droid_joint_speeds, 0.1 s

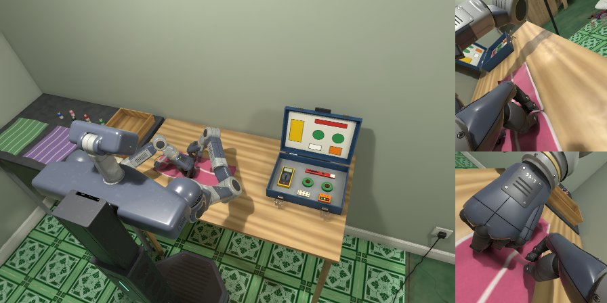R joints 7 51 -47 60 67 -79 -60, 523 34 18, 0 -1 -100, -4 100 -1, 0, tips 15 35 125, 22 50 126, 8 50 125, -10 40 60, -21 40 54. L joints 37 38 -69 95 63 -81 -46, 412 28 18, 0 0 -100, -4 100 0, 0, tips 13 -34 124, 22 -48 125, 6 -49 124, -10 -41 58, -21 -41 52. Torso joints 546. Base. Camera -367 -630 1250, 60 32 -74, 37 -93 -10

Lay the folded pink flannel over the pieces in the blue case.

[0.06, 0.17, 0.10, 0.39, -0.02, -0.21, 0.31, 1.00, 0.000, 0.000, 0.000, 0.000, 0.000, 0.000, 0.000, 0.000, 0.000, 0.001, 0.005, -0.013, -0.003, 0.000, -0.013, -0.21, 0.39, 0.28, 0.27, 0.19, -0.33, 0.40, 1.00, 0.000, 0.000, 0.000, 0.000, 0.000, 0.000, 0.000, 0.000, 0.000, 0.000, 0.000, 0.000, 0.000, 0.000, 0.000, 0.001, 0.000, 0.000, 0.00]
